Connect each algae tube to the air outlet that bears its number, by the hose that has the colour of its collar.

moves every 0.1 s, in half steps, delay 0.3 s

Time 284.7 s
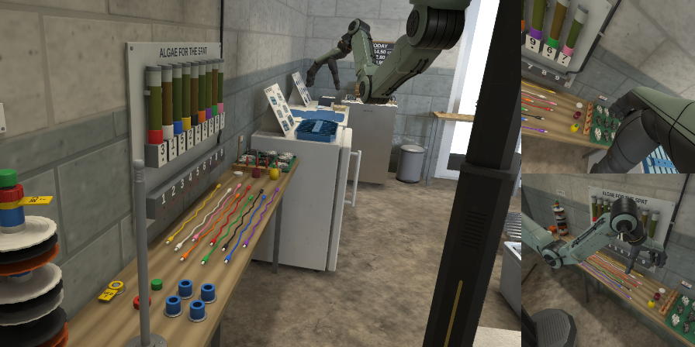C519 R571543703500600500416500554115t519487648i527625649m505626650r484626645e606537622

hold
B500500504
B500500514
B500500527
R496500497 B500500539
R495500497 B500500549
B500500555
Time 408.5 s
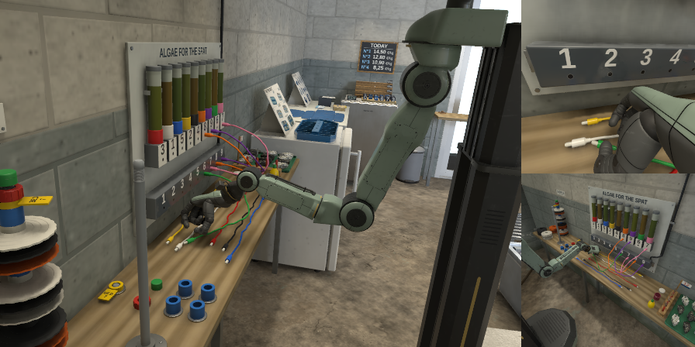C519 R454651552465586463428500570017t522531629i523582631m508552590r486548580e581618535

R498516500500492500500t500502500i500498500
R496532499500486500500t501505500i501495500
R496538501500488502500t500505500
R496534499500490502500t500503500i501495500
R498528500500494500500i500495500
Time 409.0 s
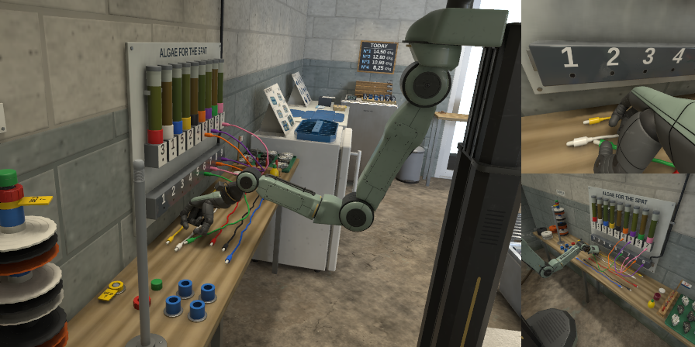C519 R454653552465586462426500568016t522531629i523582631m508552590r486548580e581618536

R500518500t500501500i500495500
R500510500t500502500i500495500
R502510498t500503500i500498500
Rt500501500i500501500
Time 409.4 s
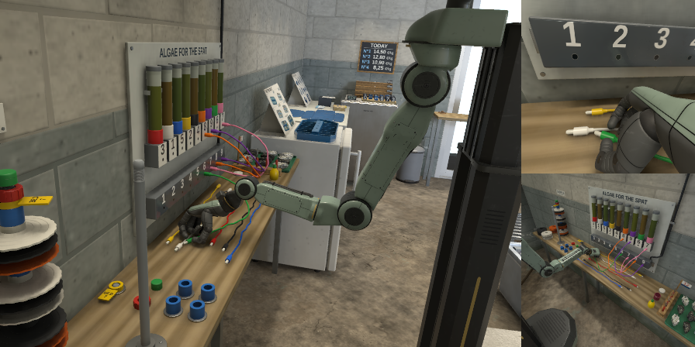C519 R453660552468586459421500562008t522536629i524575630m508552590r486548580e580618537

Rt500501499i500498499m500500499r500500499
Rt501504497i501494498m500500497r500500497
Rt501508496i501491497m500499496r500500496
Rt501508497i502491497m500500496r500500496
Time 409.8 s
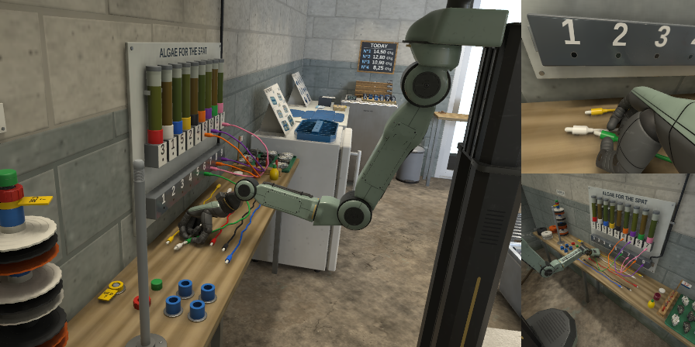C519 R453661552467585460421499562005t522538629i524573630m508552590r486548580e580618537

Rt501507498i502492497m500500496r501500497
Rt500508498i501492497m500500496r500500497
Ri501491497m500500496r500501497
Rt500509496m500500496r500501497
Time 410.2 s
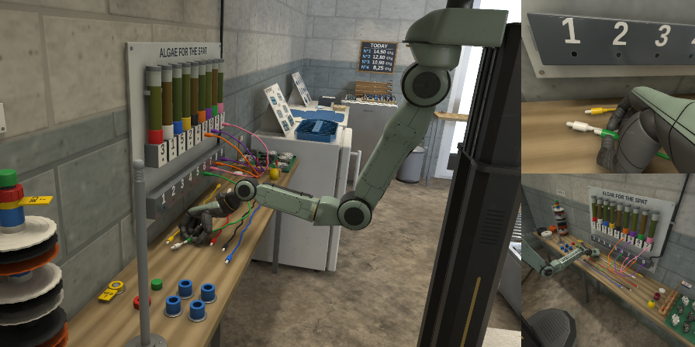C519 R453661552468586460421499562001t523541627i525569629m508552585r486548575e580618537

Rt501509496i502490496m500500496r500501497
hold
Rm500501498r500501497
R503506496
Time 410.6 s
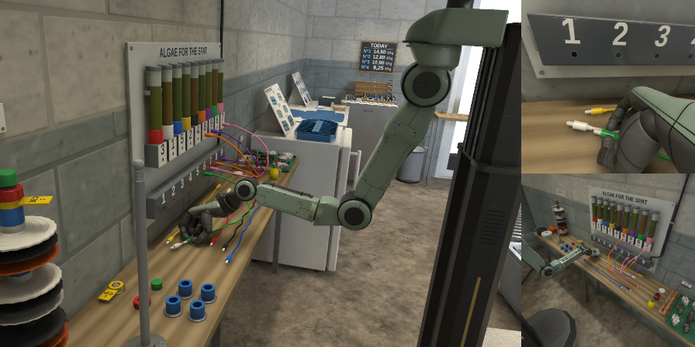C519 R453661552468586460421499562000t523541628i525569630m508552579r486549571e580618537

R505490497
R507468497t500510496m500501499r500501499
R507450504500504500500
R512442511502508500500
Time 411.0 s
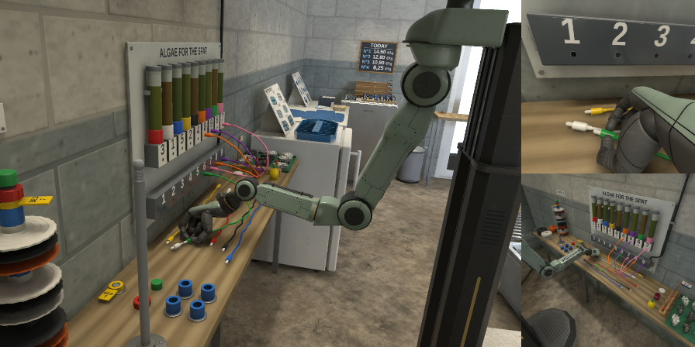C519 R453661552468586460421500562001t523541628i526569630m508553577r486551568e580618537

R516432522504514499500
R519420535506520499500
R522412543506526499500
R523410546506528499500
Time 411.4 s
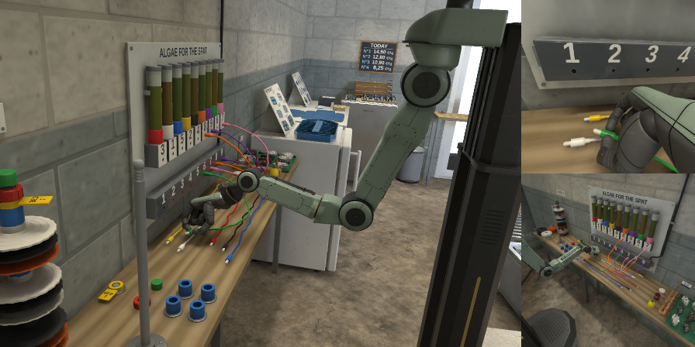C519 R455649554466586462424499565001t523541628i525569631m508554576r486551567e582618536

R522410552506528499500
R523412556506528499500
R524416562507526497500
R523420566505526497500
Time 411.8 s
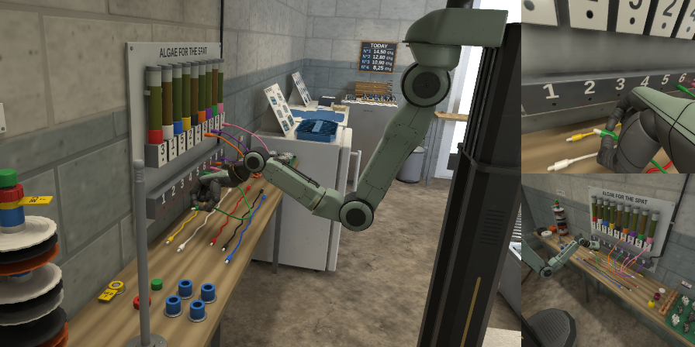C519 R459633562460587472437496577001t523541628i525569631m508554576r486551567e581618536

R523422568502526498500
R524424570502526498500
R523428574502524498500
R522430578502524498500
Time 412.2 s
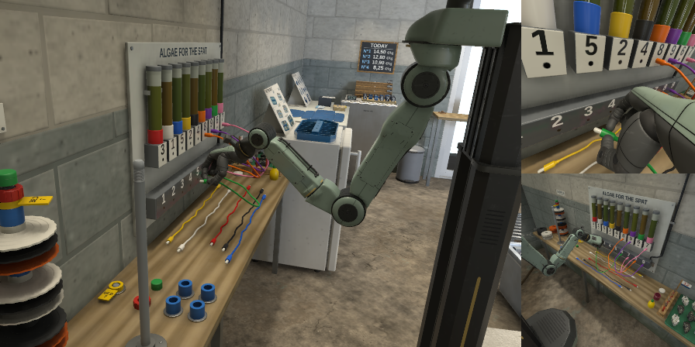C519 R464614576456588484453493588001t523541628i525569631m508554576r486551567e575616539

R522432578502524498500
R522434578500524498500
R524436581500524500500
R524440583500524500500
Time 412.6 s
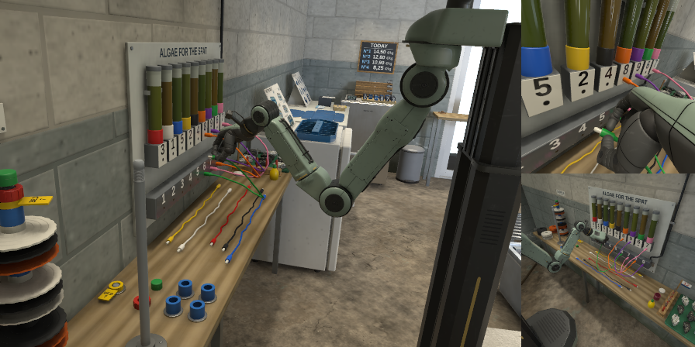C519 R470598593454589493471492595001t523541628i525569631m508554576r486551567e567611546

R522446588500524498500
R522454590500526498500
R521466594498526500500
R518478598498526502500
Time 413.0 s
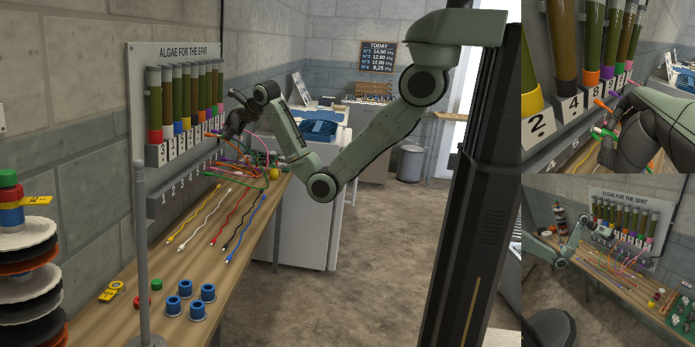C519 R475584611454589501489493599001t523541628i525569631m508554576r486551567e558603555

R518496600498524502500
R514516599496522501500
R508534598496522501500
R501544594496520501500
